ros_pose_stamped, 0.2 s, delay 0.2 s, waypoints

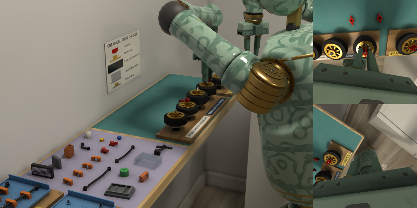R 402 -349 131, 0 0 -100, -56 -83 0, 29. L 444 -83 92, -1 0 -100, -11 -99 0, 13. Camera -271 1196 558, 55 -75 -36, -81 -59 -1
right_pose: {position: {x: 0.4018, y: -0.3493, z: 0.1305}, orientation: {x: 0.957, y: -0.291, z: -0.002, w: 0.000}}
right_gripper: {position: 0.0288}
left_pose: {position: {x: 0.4442, y: -0.0832, z: 0.0925}, orientation: {x: -0.998, y: 0.056, z: 0.004, w: 0.000}}
left_gripper: {position: 0.0133}

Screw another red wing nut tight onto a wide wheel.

right_pose: {position: {x: 0.4027, y: -0.3489, z: 0.1309}, orientation: {x: 0.957, y: -0.289, z: -0.002, w: 0.000}}
left_pose: {position: {x: 0.4461, y: -0.0837, z: 0.0919}, orientation: {x: -0.906, y: 0.424, z: 0.001, w: -0.003}}
left_gripper: {position: 0.0083}
